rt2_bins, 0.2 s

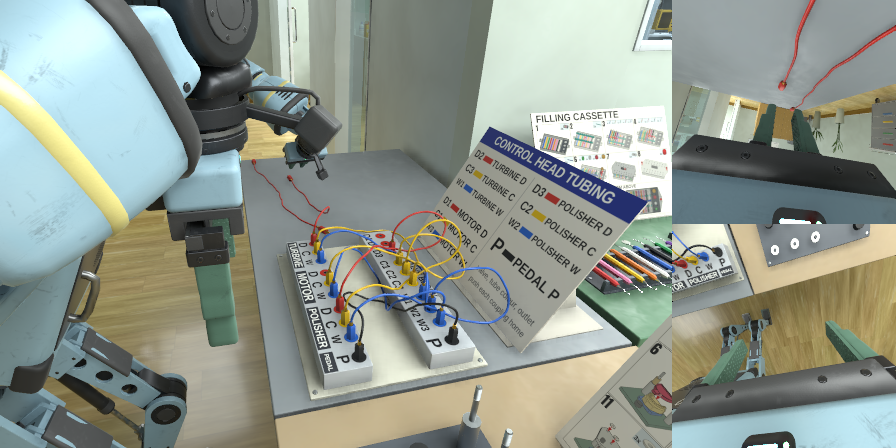R 299 -381 311, 0 0 -100, 0 -100 0, 110. L 480 514 85, -16 76 -63, -98 -20 1, 23. Base. Camera 326 -694 525, 20 86 -47, 98 -22 1

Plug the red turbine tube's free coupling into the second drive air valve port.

0 128 128 128 128 128 128 0 128 142 113 135 130 124 201 128 128 128
